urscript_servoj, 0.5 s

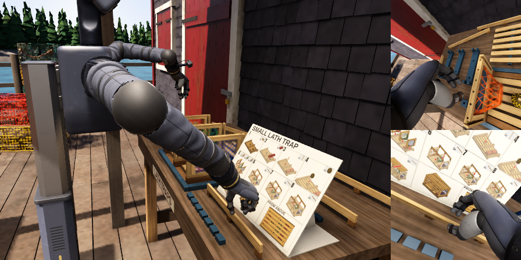R joints 81 88 -121 117 33 -24 70, 418 -380 75, 1 19 -98, 100 -4 0, 24, tips 15 27 124, 24 66 125, 6 66 125, -10 40 66, -22 39 60. L joints 122 65 -118 124 65 -89 97, 487 331 311, -1 0 -100, -77 -64 0, 15, tips 15 -32 124, 24 -62 126, 6 -62 125, -10 -40 66, -21 -40 59. Torso joints 819. Base. Camera -1 -1052 545, 36 89 -27, 93 -37 2
servoj([1.4221, 1.5428, -2.1091, 2.0353, 0.5777, -0.4177, 1.2244]) # right
rq_move(191) # right
set_thumb([0.015, 0.027, 0.124]) # right
set_index([0.024, 0.066, 0.125]) # right
set_middle([0.006, 0.066, 0.125]) # right
set_ring([-0.010, 0.040, 0.066]) # right
set_little([-0.022, 0.039, 0.060]) # right
servoj([2.1305, 1.1407, -2.0540, 2.1672, 1.1363, -1.5493, 1.6926]) # left
rq_move(216) # left
set_thumb([0.015, -0.032, 0.124]) # left
set_index([0.024, -0.062, 0.126]) # left
set_middle([0.006, -0.062, 0.125]) # left
set_ring([-0.010, -0.040, 0.066]) # left
set_little([-0.021, -0.040, 0.059]) # left
set_torso([0.819])
set_base([0.000, 0.000, 0.0000])

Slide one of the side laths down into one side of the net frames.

servoj([1.3149, 1.4677, -2.1081, 1.9616, 0.3268, -0.3645, 1.4794]) # right
rq_move(190) # right
set_index([0.024, 0.067, 0.125]) # right
set_little([-0.021, 0.039, 0.059]) # right
servoj([2.1309, 1.1427, -2.0537, 2.1692, 1.1357, -1.5500, 1.6935]) # left
rq_move(214) # left
set_thumb([0.015, -0.031, 0.125]) # left
set_middle([0.006, -0.061, 0.125]) # left
set_ring([-0.010, -0.041, 0.066]) # left
set_base([0.000, 0.000, 0.0001])
